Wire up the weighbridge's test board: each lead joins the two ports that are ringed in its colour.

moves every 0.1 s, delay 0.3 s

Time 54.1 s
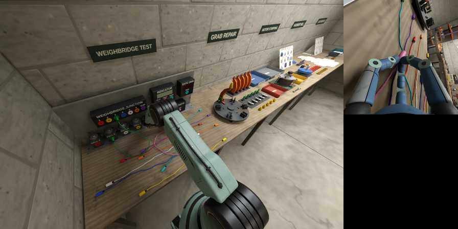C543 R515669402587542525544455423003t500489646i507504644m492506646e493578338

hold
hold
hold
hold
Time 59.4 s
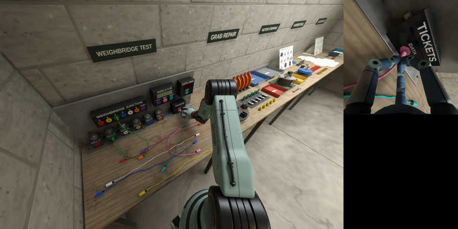C543 R523667434452549572559457569003t500489646i506504645m491505646e546560346

Rt500503499i499499499m505497497
Ri498499499
Rt500504499m506497497
hold
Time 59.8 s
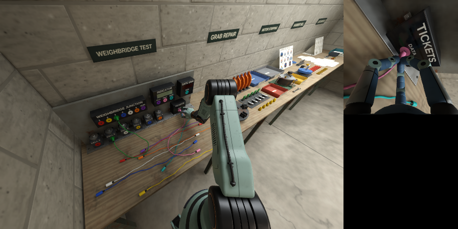C543 R523667434452549572559457569003t500489646i506503645m490505646e546560346

hold
R499501502504500502500t500504498i498498499m507496496
R498502502509501506500
R498502503512501508500
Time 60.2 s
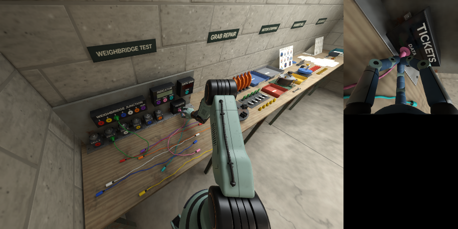C543 R523667434452549572559457569002t500490646i505503644m490506646e546560346

R498501504514501509500
R497502504515501509500
R497502505515501509500
R496501507512501507500
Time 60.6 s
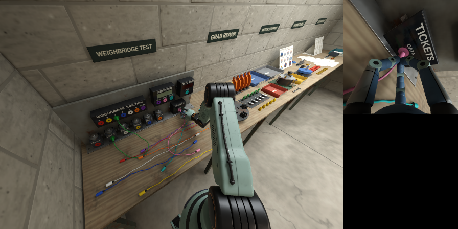C543 R522667434449533579564454561002t500490646i504503644m489505646e548567349

R494500510t500505498i497498498m509495496
R492499512
R491500513
R491500513
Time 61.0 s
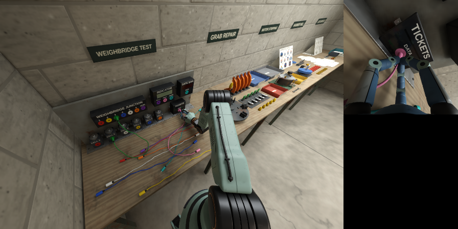C543 R522667435448517584569451553002t500490645i504503644m490507646e548575352

hold
R494500510
R497500506t500504499i499499499m507494496
R499500503
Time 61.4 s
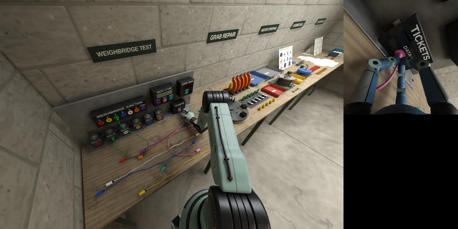C542 R521667437448516584570451553002t500490645i504503644m491508646e547576353

R501500501
R502500499
R502500497i497498499m507493496
hold
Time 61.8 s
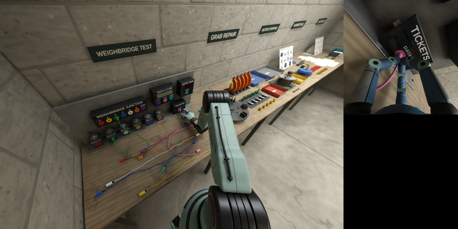C543 R522667435448516584570451553002t500490645i504503644m491508646e548575352

R501500498t500503499i499499500m505494498
Rt500504498i499499499m505494497
R501500499t500505498i497498498m507493496
Rt500506497i496498498m508493495
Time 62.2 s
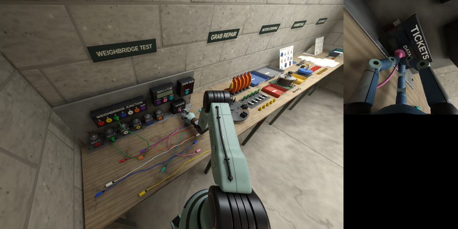C543 R522667434448515584570451552002t500490646i504503644m492508646e549575352

Rt500504498i498499499m506494496
Rt500499499i504502501m500497498
Rt500493500i510506502m494501499
Rt500492500i511507502m492502500
Rt500493501i508505502
Rt500497501
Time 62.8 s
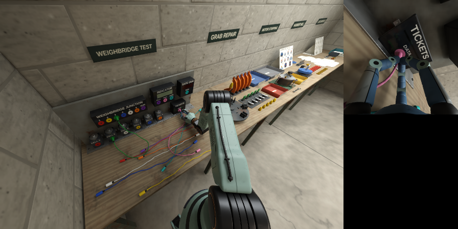C543 R522667434448515584570451552002t500489646i505503644m492507647e549575352

R501496498
R503490494
R507483489
R510478484
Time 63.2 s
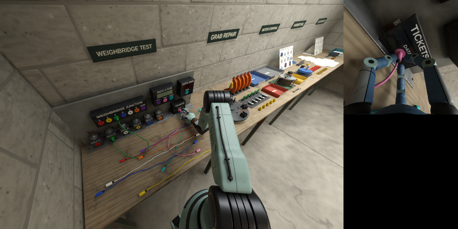C543 R523667434448515584570451552020t500481647i515509647m484509646e549575352

R511474477499504499500
R509470471497509498500
R506470468495513498500
R503473467494516498500
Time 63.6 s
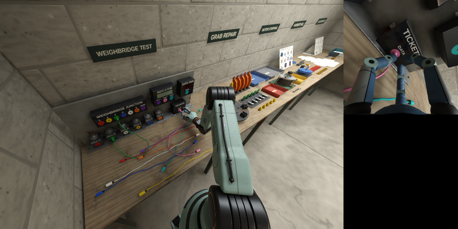C543 R525660430448515584570451552021t500481647i515509647m484509647e551568349

R500478468494517498500
R499483469494518498500
R497488470494518499500
R495493471494518499500
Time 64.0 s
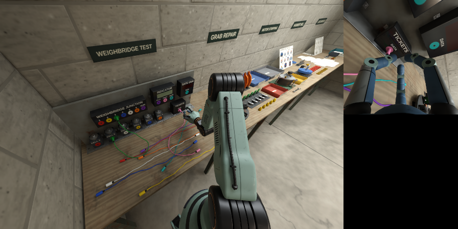C543 R529648417464522591577452542021t500481647i515509647m484509647e546549340

R494497473494518499500
R493502474494519500500
R492505474494519501500
R491508474494518501500
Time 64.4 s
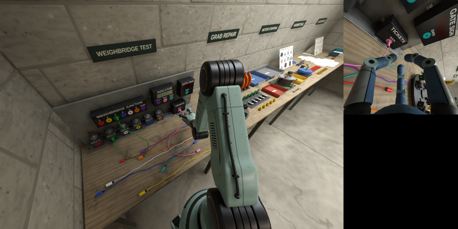C543 R529642404489531594584453526021t500481647i515509647m484510647e534537330

R491510473494518501500
R492512472494519501500
R494512470495519501500
R496512467495519502500
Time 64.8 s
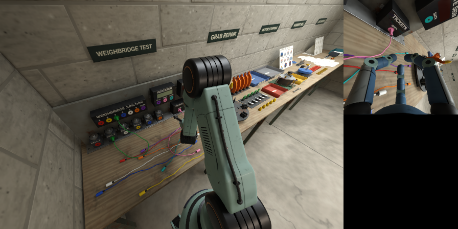C543 R527644393513539591589455507021t500481647i515509647m484510647e521533324

R498512465496519502500
R500513463496519502500
R503514460496519502500
R506514457496519503500
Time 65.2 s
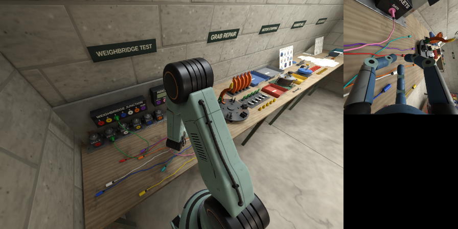C543 R525649379536546581589456486021t500481647i515509647m484510647e509534319

R508515456497519503500
R508517457497518502500
R509519461497517502500
R510521468498515502500
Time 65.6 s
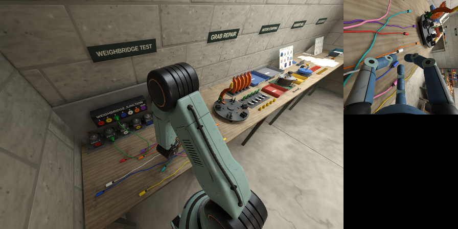C543 R528655362555551566583458464021t500481647i515509647m484510647e500536314

R509521476498512502500
R507518485498508502500
R504512492499505502500
R502505496
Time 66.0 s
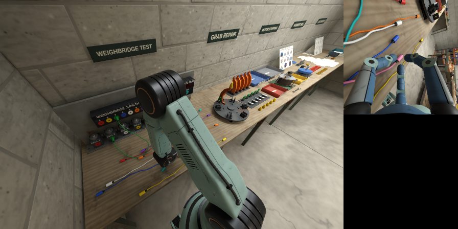C543 R533663343568555548573459445021t500481647i515509647m484510647e491542315

R501501499
hold
hold
R502501503
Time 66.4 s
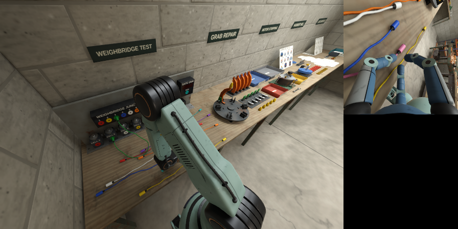C543 R534668340570557544570460441021t500481647i515509647m484510647e490545316

R507503506
R510505509
R512506511
R510508510
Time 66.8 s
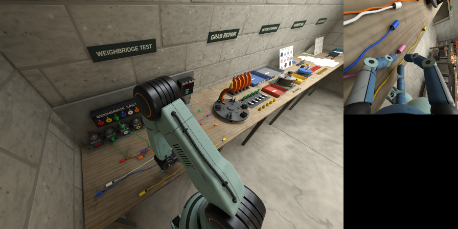C543 R535668340570557543570460441021t500481647i515509647m484510647e490545317

R508511507
R505511504
R502510502
R502509500
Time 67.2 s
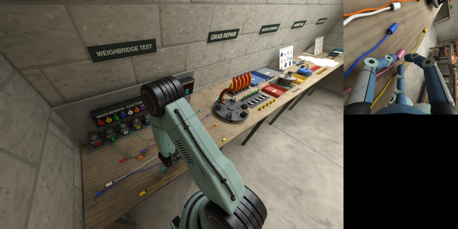C543 R539670344570557543570460441021t500481647i515509647m484510647e493547322

R502507500m497497501
Rt500494503m495496501
Rt500493503m494495501
Rt500494503i499499500m495494501
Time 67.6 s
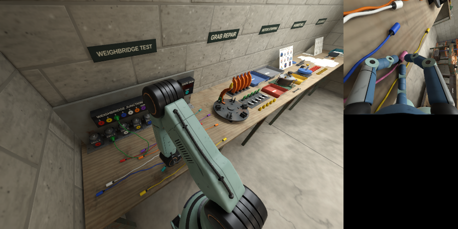C543 R540673346570557544570460441016t500486644i515509647m488512646e493551324

Rt500500502i496497500m500494501
Rm500495501
Rt500501502i495497500m501494501
Rt500500503i495497500m501494501
Rt500500502i495497499m501494500
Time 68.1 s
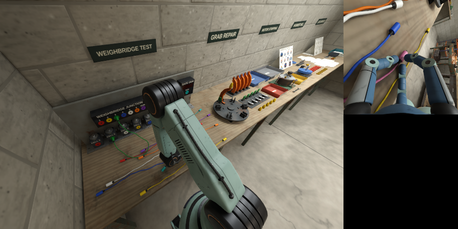C543 R540673346570557543570460441015t500487645i515508647m488512646e493550324

Rt500498501i496498498m500494499
Rt500501500i493496496m503492497
hold
R501503501501500497500
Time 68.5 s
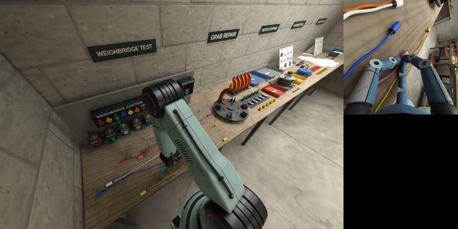C543 R540674345570557543570459441007t500492645i511506648m492511647e493551325

R500501501504500493500
R500498501506500491500
R500495500506500490500t500501499
R499492500505500493500t500501499i496499499
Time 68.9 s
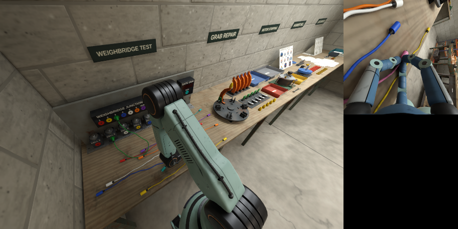C543 R540673345572554544569458441005t500492645i510505647m493510646e490554325

R500488499
R500483499501500499500
R500481499t500503501i497499501m502499501
R500485500
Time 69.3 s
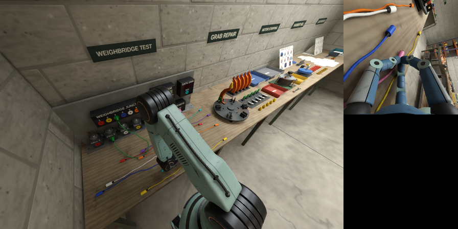C543 R540670345577543548564455437001t500491645i507503645m493504645e487556323

Rt500504501
Rt500502499m501499499
Rt500505497i493496496m505496497
Rt500505497m506496497
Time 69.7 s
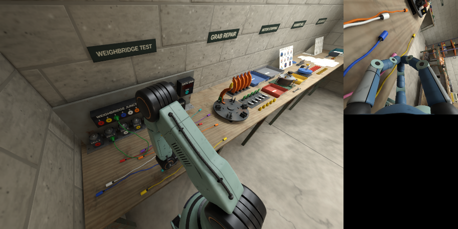C543 R540664345577542548564455437000t500492647i507503648m493504647e489550321

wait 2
R498502499499500502500t500503498i496498497m503498498
R496504498497501505500t500496499i502502498m497502499
R496506496495500507500t500491500i508505499m492505500
R497507494495499508500t500490500i509506500m491505500
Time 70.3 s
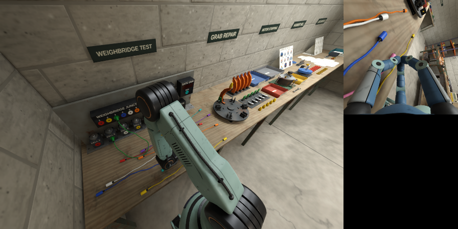C543 R540664345577542548563455437000t500492647i506503647m493504647e489550321

R498506494495498508500
R500503495496497506500
R501502496
R501501498499499501500
